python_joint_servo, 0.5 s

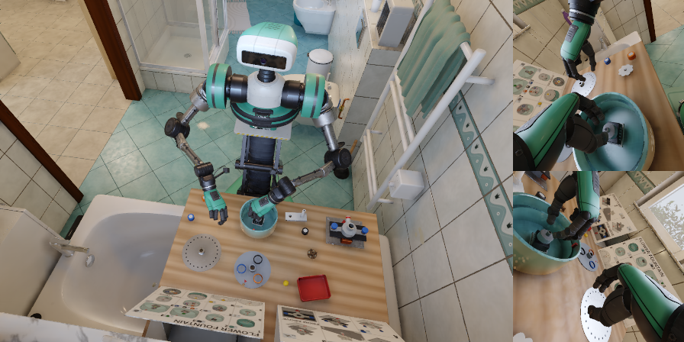R joints 22 43 -32 116 35 -53 -5, 504 -130 101, 34 -4 -94, 68 71 21, 32, tips 15 23 125, 24 71 126, 6 71 126, -10 41 66, -21 40 59. L joints 36 33 -44 107 57 -70 -17, 450 37 87, 0 -1 -100, -43 90 -1, 20, tips 15 -28 124, 24 -64 126, 6 -62 126, -10 -41 66, -22 -39 59. Torso joints 297. Base. Camera 1046 75 1220, -59 -6 -81, -14 99 3
right.servo_j([0.380, 0.744, -0.564, 2.031, 0.606, -0.930, -0.090])
right.gripper.move(0.032)
right.move_thumb(0.015, 0.023, 0.125)
right.move_index(0.024, 0.071, 0.126)
right.move_middle(0.006, 0.071, 0.126)
right.move_ring(-0.010, 0.041, 0.066)
right.move_little(-0.021, 0.040, 0.059)
left.servo_j([0.637, 0.574, -0.766, 1.864, 1.002, -1.219, -0.296])
left.gripper.move(0.020)
left.move_thumb(0.015, -0.028, 0.124)
left.move_index(0.024, -0.064, 0.126)
left.move_middle(0.006, -0.062, 0.126)
left.move_ring(-0.010, -0.041, 0.066)
left.move_little(-0.022, -0.039, 0.059)
torso.move(0.297)
base.move(0.000, 0.000, 0.000)

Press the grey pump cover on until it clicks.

right.move_index(0.024, 0.070, 0.126)
right.move_little(-0.022, 0.040, 0.059)
left.servo_j([0.638, 0.574, -0.766, 1.863, 1.002, -1.219, -0.296])
left.gripper.move(0.001)
left.move_thumb(0.015, -0.037, 0.124)
left.move_index(0.024, -0.053, 0.126)
left.move_middle(0.006, -0.051, 0.126)
left.move_little(-0.021, -0.039, 0.059)
